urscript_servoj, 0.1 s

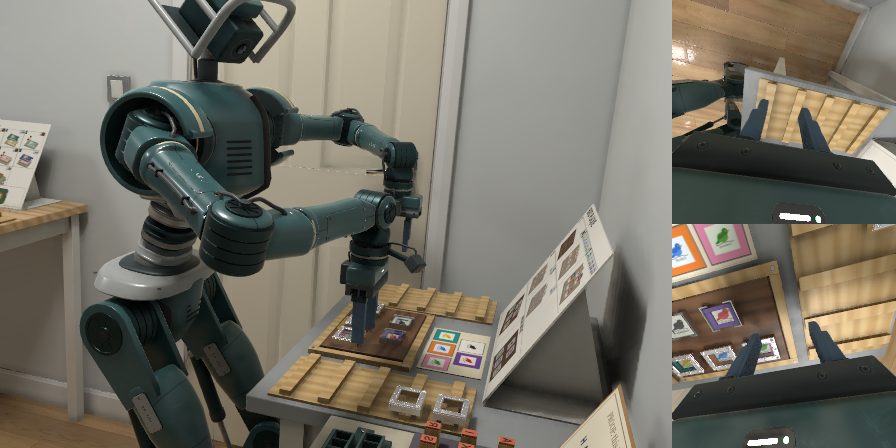R joints 70 38 -82 111 -107 91 -108, 403 -126 861, 0 0 -100, 0 -100 0, 66. L joints 86 73 -95 125 -96 84 -37, 358 296 906, 0 1 -100, 100 1 0, 43. Torso joints 380. Base. Camera 648 -1158 1282, -28 93 -22, 95 30 6
servoj([1.2160, 0.6639, -1.4315, 1.9376, -1.8589, 1.5966, -1.8909]) # right
rq_move(101) # right
servoj([1.5086, 1.2690, -1.6496, 2.1795, -1.6708, 1.4732, -0.6481]) # left
rq_move(155) # left
set_torso([0.380])
set_base([0.000, 0.000, 0.0000])

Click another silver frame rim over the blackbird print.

servoj([1.2282, 0.7384, -1.4157, 1.8569, -1.8355, 1.5712, -2.0425]) # right
